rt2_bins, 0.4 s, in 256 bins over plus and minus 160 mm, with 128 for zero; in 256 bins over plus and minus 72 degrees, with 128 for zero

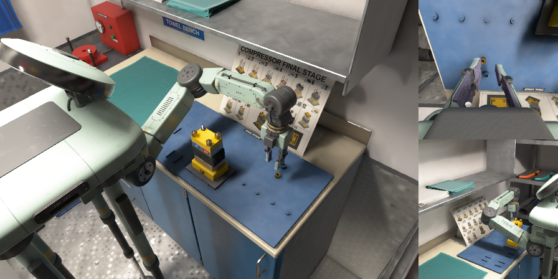R 564 -316 99, -1 1 -100, -5 100 1, 29. Base. Camera -50 -705 912, 47 54 -70, 69 -72 -9

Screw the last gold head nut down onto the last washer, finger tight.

0 133 119 118 128 128 130 189 128 128 128
